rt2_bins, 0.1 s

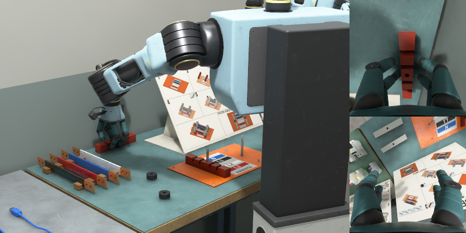R 519 -179 1139, 0 0 -100, 0 100 0, 112, tips 19 -66 131, 19 66 131, -19 66 131, -19 -66 131. L 573 295 869, -1 0 -100, 89 46 0, 17, tips 19 15 130, 19 -18 130, -19 -17 130, -19 16 130. Base. Camera -1163 702 1511, 90 -32 -30, -34 -94 0

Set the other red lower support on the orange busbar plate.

0 128 128 128 128 128 128 0 128 128 128 128 128 128 128 128 128 128 128 128 121 129 131 128 128 128 250 128 128 128 128 128 128 128 129 128 128 128 128 128 128 128
